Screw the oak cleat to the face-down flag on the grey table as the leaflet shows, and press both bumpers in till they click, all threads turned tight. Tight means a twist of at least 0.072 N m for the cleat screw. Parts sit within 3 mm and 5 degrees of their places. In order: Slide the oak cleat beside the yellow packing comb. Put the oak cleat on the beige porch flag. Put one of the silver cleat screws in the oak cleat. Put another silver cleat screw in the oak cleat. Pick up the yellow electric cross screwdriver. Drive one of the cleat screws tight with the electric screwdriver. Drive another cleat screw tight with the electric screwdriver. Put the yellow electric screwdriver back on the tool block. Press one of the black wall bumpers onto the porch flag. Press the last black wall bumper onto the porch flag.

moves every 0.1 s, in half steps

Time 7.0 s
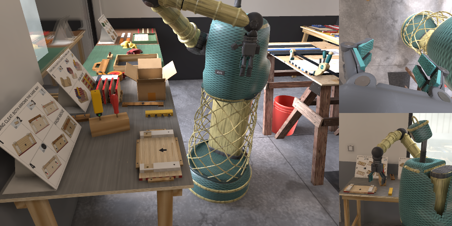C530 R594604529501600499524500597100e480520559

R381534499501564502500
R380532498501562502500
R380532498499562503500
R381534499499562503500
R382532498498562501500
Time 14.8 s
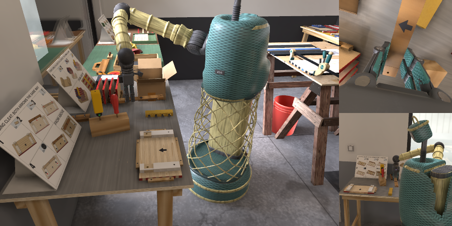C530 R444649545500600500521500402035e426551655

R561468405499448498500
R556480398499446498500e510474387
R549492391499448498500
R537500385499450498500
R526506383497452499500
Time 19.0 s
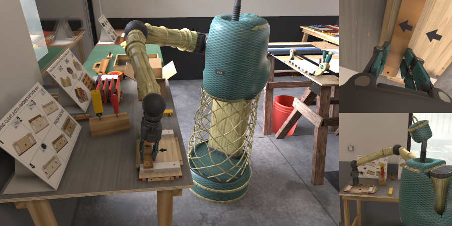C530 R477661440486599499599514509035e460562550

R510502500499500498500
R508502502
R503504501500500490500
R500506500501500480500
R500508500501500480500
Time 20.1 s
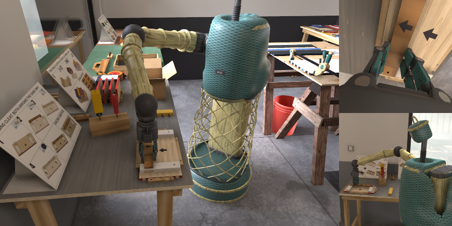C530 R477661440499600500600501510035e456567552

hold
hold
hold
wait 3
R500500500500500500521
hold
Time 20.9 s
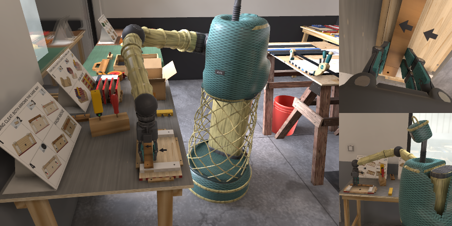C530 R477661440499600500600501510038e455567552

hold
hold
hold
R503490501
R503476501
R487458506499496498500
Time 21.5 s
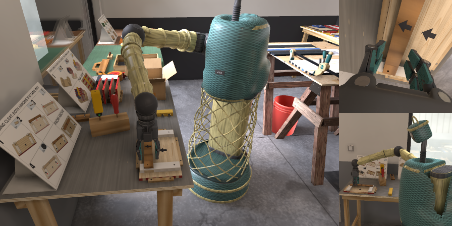C530 R477659440499600500600501510056e455566552

R467444515499486498466
R435450530502476499500
R410466542502466499500
R395476548500458500500
R390478548500456500500
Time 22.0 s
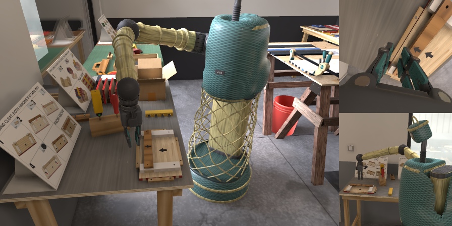C530 R461649447500600500595500531022e446563565

R392478547501458502500
R391480546501458502500
R390480544500458500500
R390480544500458500500
R390480541501458502500
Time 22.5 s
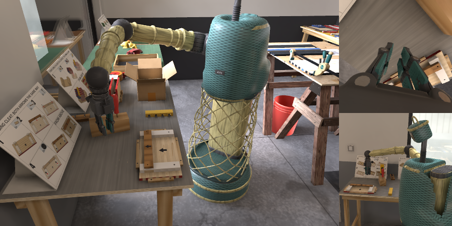C530 R428643461501600500573500569022e436566580

R389478540501458502500
R390478541498458501500
R392480547498458501500
R401480561501456502500
R415478575501454502500
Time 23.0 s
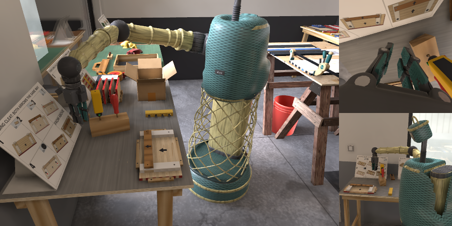C530 R401638473501600499544500590022e430568590

R434480591499456503500
R455484608499458503500
R473498616500460500500
R483514616502462499500
R484534611502464499500
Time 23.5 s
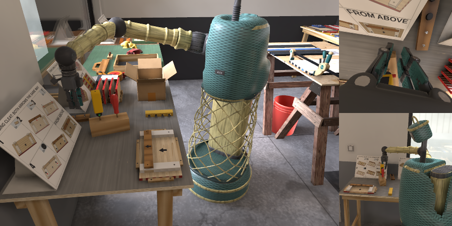C530 R387636503500600499501501600022e422569618

R484554603502468499500
R479568587502472499500
R476572567500478500500
R478560546500484500500
R484540530501488502500
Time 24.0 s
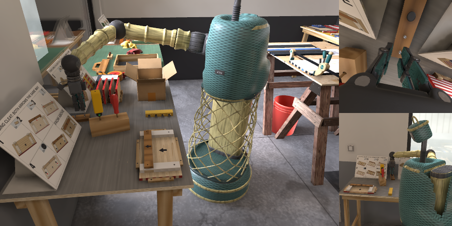C530 R381653525500600499477501597022e418576638

R494522516
hold
hold
hold
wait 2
R503498498
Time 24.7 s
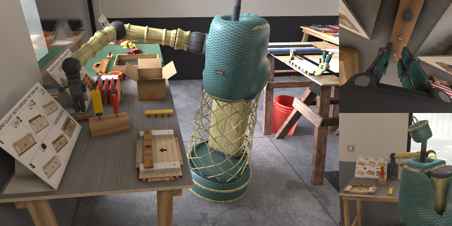C530 R380656527500600500474500597022e418577639

hold
R503498498
hold
hold
R502510503
R503522505
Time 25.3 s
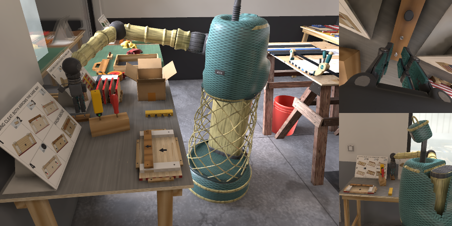C530 R380656527500600500474500597022e418578639

R505528507
R503526505
R501522502
R502518499
R502510499
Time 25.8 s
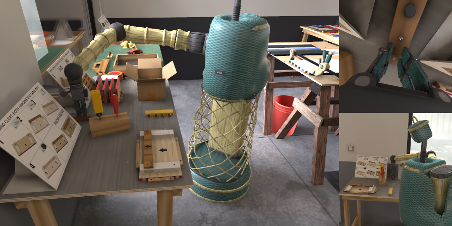C530 R380663528500600500474500597022e418580639

hold
hold
R503498501502500499478
hold
hold
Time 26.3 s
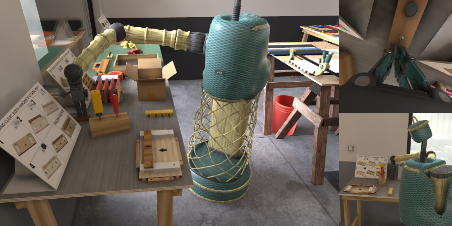C530 R381664528500600501474500597008e418580639

hold
hold
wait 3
R500484500
R500466500
R502452499
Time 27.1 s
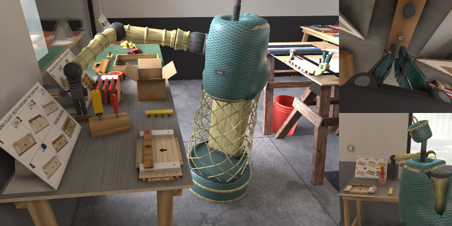C530 R380661528500600500474500597008e418579639

R509444499
R540446499
R577454499
R601462499e503490525
R614466500
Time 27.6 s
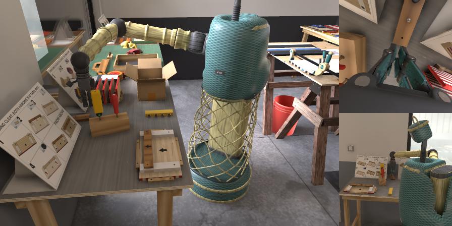C530 R394648528499600500474500597008e419574644

R619472501
R619474501
R619474504
R619474504
R621478497
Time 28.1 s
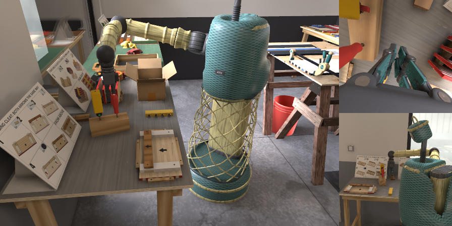C530 R426640528499600500474500597008e420570647

R620486484e501486470
R609498457
R595510433
R577520411
R563528401
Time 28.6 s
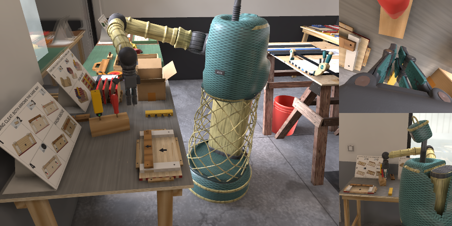C530 R453641515500600501474499597008e421564628

R551532395
R544536395e521508386
R537536402e522516400
R529534415
R519524436
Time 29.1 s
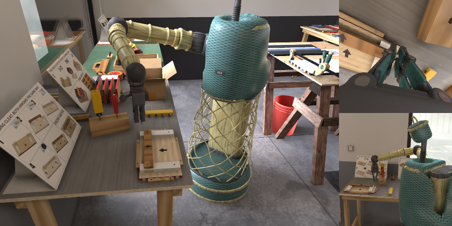C530 R464650488500600501474499597008e427566599

R512516458
R505508479
hold
hold
hold
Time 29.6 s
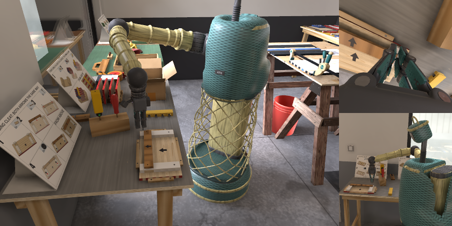C530 R465652483500600500474500597008e429567593

hold
hold
R500500500
hold
hold
R501500502
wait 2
R506500501
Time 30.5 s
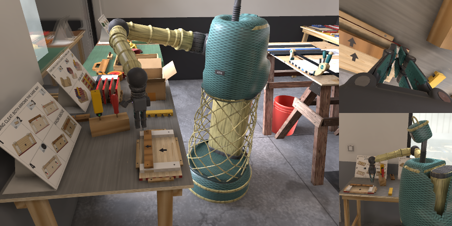C530 R465652483500600500474500597008e429567594

R510502500
R511504502
R511504502
R511502502
R512502504
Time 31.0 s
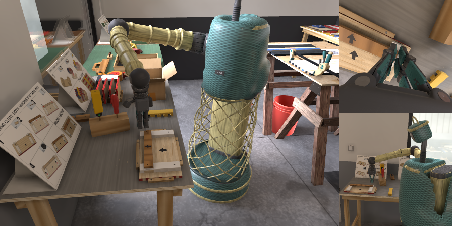C530 R468653483500600500475500597008e429567593

R509504503
R504508499
R502510499
R500512500
R500500500
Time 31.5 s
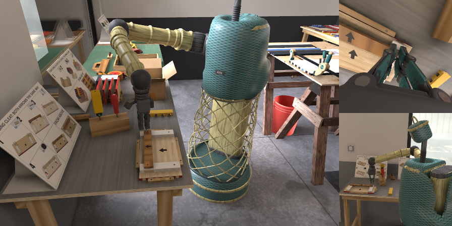C530 R469654483500600500474500597008e429567593

hold
hold
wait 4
R499502498498498501500
hold
R501502497500500500500
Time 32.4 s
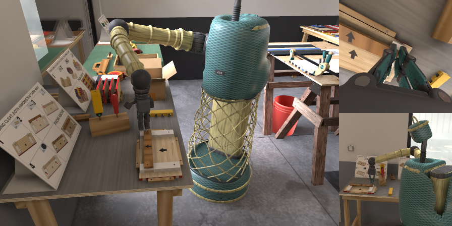C530 R469654483500600500474500596008e429567593

hold
R502502499
R504500502
hold
R502498503
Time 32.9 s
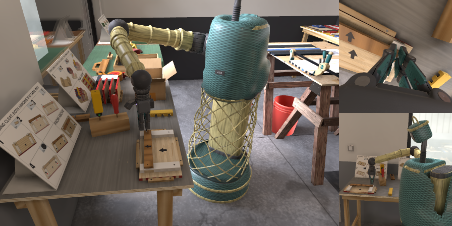C530 R469655483500600500474500597008e429568592

R499500503
hold
R497500502
hold
hold
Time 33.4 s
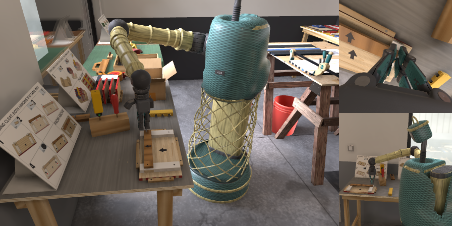C530 R469655484500600500474500597008e429568593

hold
hold
R500504500
R500508500
R500512500
R502512499
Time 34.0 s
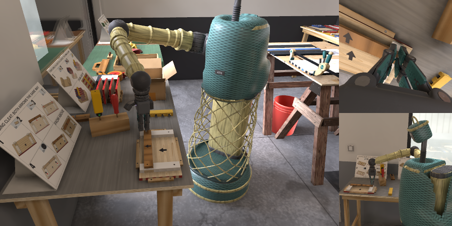C530 R469657484500600500474500597008e429568593

R502510499
R502510499
R500510500
R500500500
hold
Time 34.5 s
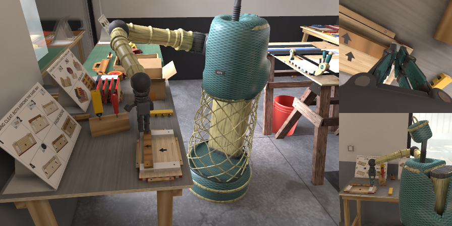C530 R469658484500600500474500597008e429569592

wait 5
R502502499
hold
hold
R503502501
R504502499
hold
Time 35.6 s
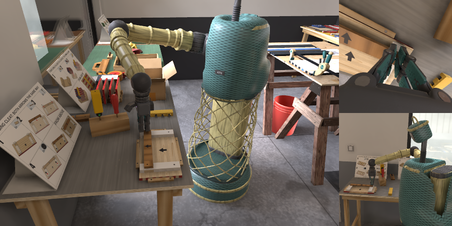C530 R469658484500600500474500597008e429569592

R503500501
R501500502
R499500503
hold
R499498503
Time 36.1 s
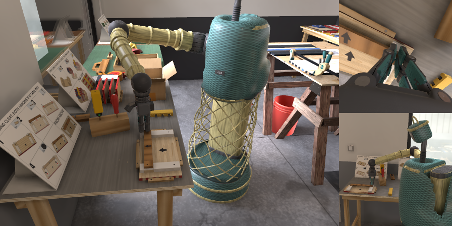C530 R469658484500600499474501597008e429569592

R499498503
hold
hold
R500502500
R500504500
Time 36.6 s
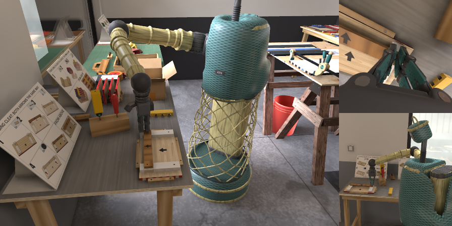C530 R469658484500600499474501597008e429569593

R502506499
R500510500
R500500500
hold
hold
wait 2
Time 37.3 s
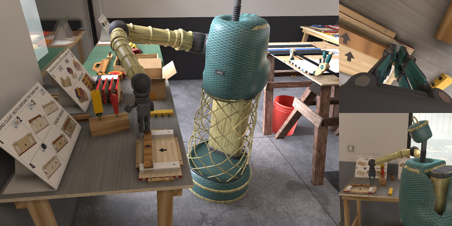C530 R469659484500600500474500597008e429569592

hold
R499500503500500500512
hold
R500498500
hold
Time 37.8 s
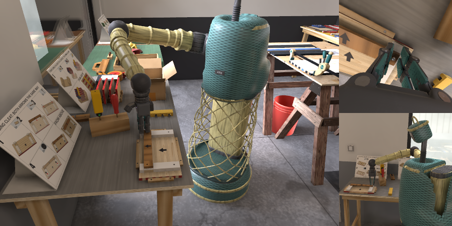C530 R469659484500600500474500597020e429569593

R502494499
R501478502
R499462513
R491454543501500502503
R479458575
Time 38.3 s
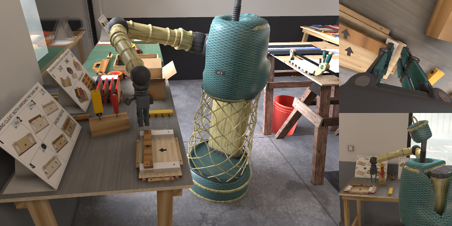C530 R468652488500600500474500597020e428566597

R470466601
R466472613
R463476615
R455478611e479514626
R438484601
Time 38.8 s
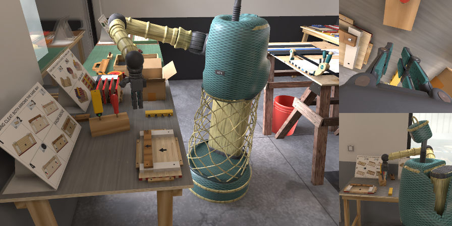C530 R457644519499600499474501597023e421565629

R418492585
R398502560502502499500
R384508533
R379514510
R378518496
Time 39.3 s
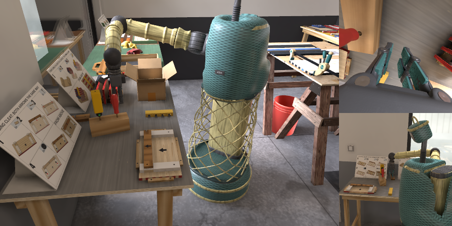C530 R431645531501600500475500597023e420571649

R377520490e495518493
R376520488e495518486
R377522487
R377520487
R377520487
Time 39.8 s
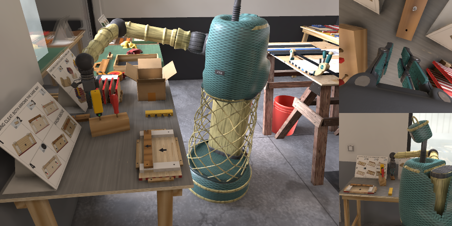C530 R394651528501600500475500597023e419574645

R383520488
R391518490
R406514489
R432510493
R459506494
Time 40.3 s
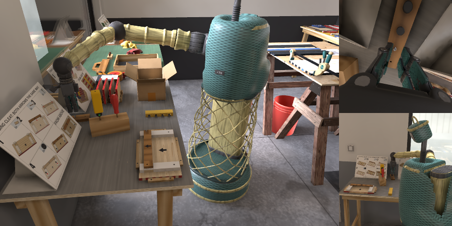C530 R370655526501600501475500597023e418577634

R482502498
hold
hold
hold
hold
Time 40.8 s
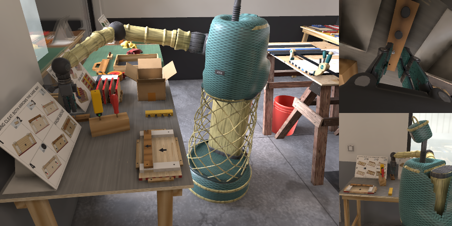C530 R368655526500600500475500597023e418577633

R501510497
R501522494
R501530494
R501528497
R502524499
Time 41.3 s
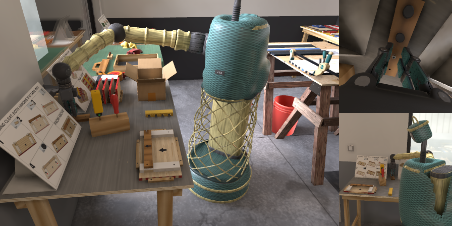C530 R368662525500600500475500597023e418579631

R502518499
R502510499
hold
hold
R503498501500500500477
hold
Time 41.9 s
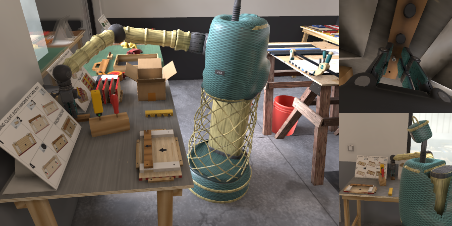C530 R368664525500600500475500597020e418580631

hold
hold
hold
hold
R502482499
R502464499
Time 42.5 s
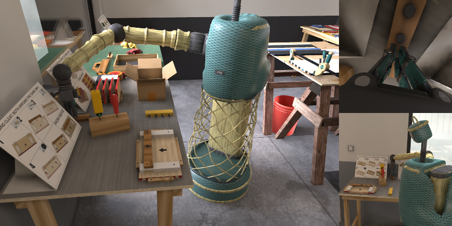C530 R368662525500600500475500597008e418580631

R503446501
R509436496
R536430478
R562428455
R575432432e508474458
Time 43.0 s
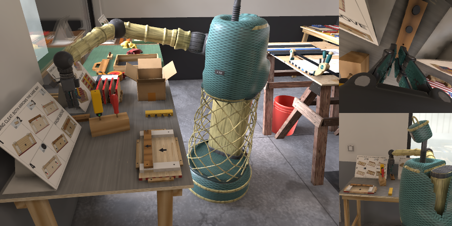C530 R377644518500600500475500597008e419573631

R572438414
R562454399
R552466389
R550480386
R553492386
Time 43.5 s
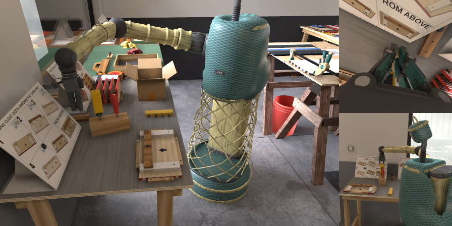C530 R392634490501600501475499597008e425567607

R560502389
R570510394
R581518403
R591522413
R598522423
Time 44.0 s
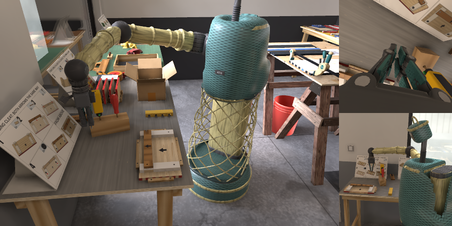C530 R413638463500600501475499597008e434568582

R602524430
R606524435
R609524435
R606524435
R605524433
